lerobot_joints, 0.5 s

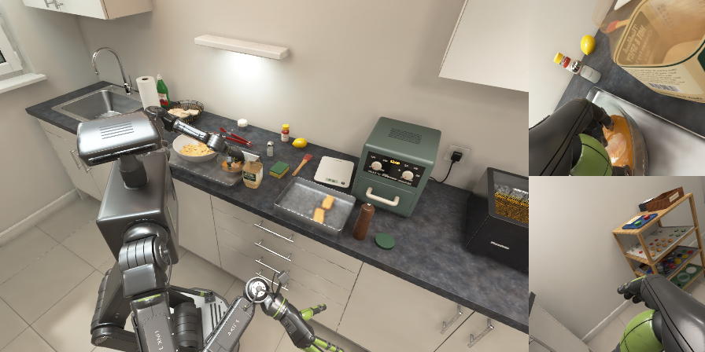R joints 9 60 -20 128 -8 -89 152, 487 -420 110, 90 -4 -43, -4 -100 0, 96, tips 15 -12 123, 21 106 124, 4 106 126, -13 107 121, -27 101 104. L joints 67 96 -84 129 41 -65 65, 363 455 28, -6 19 -98, -94 -35 -1, 29, tips 15 -16 125, 15 -77 125, 6 -43 74, -10 -41 66, -21 -40 59. Torso joints 444. Base. Camera 233 -702 911, 18 75 -63, 97 -23 1
{"right_j1.pos": 9.2, "right_j2.pos": 60.2, "right_j3.pos": -19.7, "right_j4.pos": 128.0, "right_j5.pos": -8.1, "right_j6.pos": -89.3, "right_j7.pos": 152.0, "right_grip.pos": 100, "right_thumb_x.pos": 15.3, "right_thumb_y.pos": -12.4, "right_thumb_z.pos": 123.0, "right_index_x.pos": 20.9, "right_index_y.pos": 106.2, "right_index_z.pos": 124.0, "right_middle_x.pos": 3.9, "right_middle_y.pos": 106.3, "right_middle_z.pos": 125.5, "right_ring_x.pos": -12.6, "right_ring_y.pos": 106.7, "right_ring_z.pos": 121.5, "right_little_x.pos": -27.3, "right_little_y.pos": 101.2, "right_little_z.pos": 103.9, "left_j1.pos": 66.8, "left_j2.pos": 96.3, "left_j3.pos": -84.2, "left_j4.pos": 129.0, "left_j5.pos": 40.7, "left_j6.pos": -65.5, "left_j7.pos": 65.1, "left_grip.pos": 30, "left_thumb_x.pos": 15.4, "left_thumb_y.pos": -16.4, "left_thumb_z.pos": 124.8, "left_index_x.pos": 15.0, "left_index_y.pos": -77.3, "left_index_z.pos": 125.2, "left_middle_x.pos": 6.1, "left_middle_y.pos": -43.3, "left_middle_z.pos": 74.3, "left_ring_x.pos": -9.8, "left_ring_y.pos": -40.6, "left_ring_z.pos": 66.4, "left_little_x.pos": -21.2, "left_little_y.pos": -39.6, "left_little_z.pos": 59.1, "t1.pos": 443.9, "forward.pos": 0.0, "left.pos": 0.0, "turn_left.pos": 0.0}

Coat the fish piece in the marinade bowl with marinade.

{"right_j1.pos": 9.3, "right_j2.pos": 60.1, "right_j3.pos": -19.8, "right_j4.pos": 128.0, "right_j5.pos": -8.2, "right_j6.pos": -89.4, "right_j7.pos": 151.9, "right_grip.pos": 100, "right_thumb_x.pos": 15.1, "right_thumb_y.pos": -13.0, "right_thumb_z.pos": 123.2, "right_index_x.pos": 20.9, "right_index_y.pos": 106.4, "right_index_z.pos": 124.1, "right_middle_x.pos": 3.8, "right_middle_y.pos": 106.5, "right_middle_z.pos": 125.5, "right_ring_x.pos": -12.5, "right_ring_y.pos": 105.8, "right_ring_z.pos": 121.5, "right_little_x.pos": -28.2, "right_little_y.pos": 104.3, "right_little_z.pos": 102.0, "left_j1.pos": 65.9, "left_j2.pos": 95.8, "left_j3.pos": -85.0, "left_j4.pos": 128.3, "left_j5.pos": 39.2, "left_j6.pos": -64.4, "left_j7.pos": 66.2, "left_grip.pos": 3, "left_thumb_x.pos": 15.4, "left_thumb_y.pos": -29.4, "left_thumb_z.pos": 123.8, "left_index_x.pos": 15.0, "left_index_y.pos": -64.1, "left_index_z.pos": 125.3, "left_middle_x.pos": 6.6, "left_middle_y.pos": -43.3, "left_middle_z.pos": 74.7, "left_ring_x.pos": -9.8, "left_ring_y.pos": -40.6, "left_ring_z.pos": 66.6, "left_little_x.pos": -20.9, "left_little_y.pos": -39.6, "left_little_z.pos": 59.1, "t1.pos": 443.9, "forward.pos": -0.1, "left.pos": 0.1, "turn_left.pos": 0.0}
